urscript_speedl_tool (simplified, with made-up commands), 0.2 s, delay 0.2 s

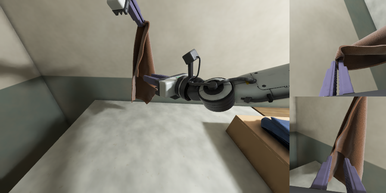R 23 150 402, -53 15 83, 84 0 54, 30. L -20 -58 533, 36 50 79, -21 87 -45, 6. Base. Head 6 32. Camera 1357, 0 52 85, 100 0 0

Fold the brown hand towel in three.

right: speedl(in_tool([0.014, -0.020, 0.074, -0.14, -0.04, 0.04]), a=5)
right: rq_move(195)
left: speedl(in_tool([0.000, 0.000, 0.000, 0.00, 0.00, 0.00]), a=5)
left: rq_move(241)
set_base([0.000, 0.000, 0.00])
set_head([0.00, 0.00])
